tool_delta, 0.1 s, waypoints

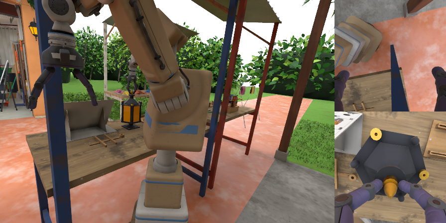R -290 196 1374, 0 100 0, 60 0 80, 24, tips 0 -20 146, 0 20 147. L -277 108 443, 0 100 0, -81 0 -59, 126, tips 0 75 146, 0 -74 147. Base. Camera 515, 2 24 97, 100 -9 0

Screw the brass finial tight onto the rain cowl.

R500500500500500480495t500503500i500498500 L500500500500501500500t500501500
